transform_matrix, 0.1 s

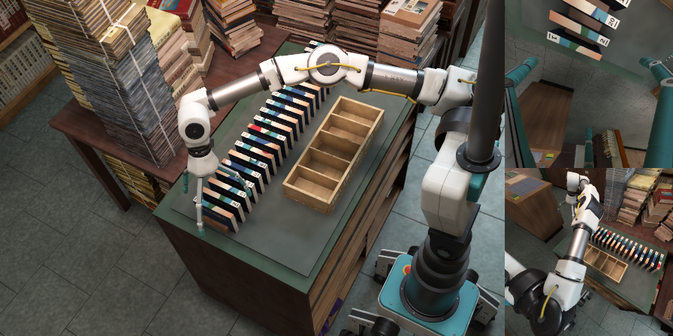R 603 266 209, -11 25 -96, -98 10 14, 175, tips 0 -110 191, 95 55 191, -95 55 191. Base. Camera -18 717 1397, 40 -42 -81, -84 -52 -15
matrix: -0.136 -0.985 -0.111 0.603 -0.963 0.105 0.249 0.266 -0.234 0.140 -0.962 0.209; gripper: 0.175; thumb: 0.000 -0.110 0.191; index: 0.095 0.055 0.191; middle: -0.095 0.055 0.191
base: 0.000 0.000 0.000

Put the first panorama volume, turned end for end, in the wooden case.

matrix: -0.442 -0.897 -0.019 0.646 -0.862 0.418 0.288 0.267 -0.250 0.143 -0.957 0.179
